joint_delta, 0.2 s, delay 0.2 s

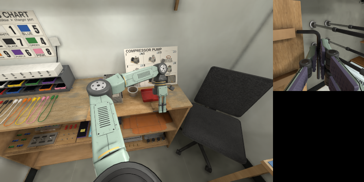R joints -17 92 92 86 55 101 21, 599 -248 37, -58 2 -82, -82 4 58, 5. Torso joints 620. Base. Head -11 42. Camera 238 -16 556, 72 -15 -67, -20 -98 0

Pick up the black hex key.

R507505496478499512510495
